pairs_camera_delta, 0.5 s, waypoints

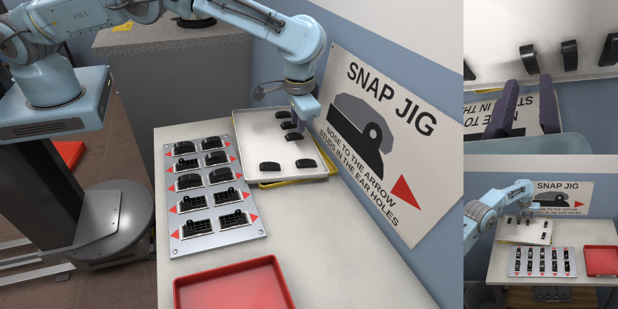R 161 -86 640, 11 72 68, -20 -66 72, 27. Camera 442, -2 -74 -68

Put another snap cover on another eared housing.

position x=+2 y=+24 z=+22 rotation rx=+0.0 ry=+0.4 rz=+0.5
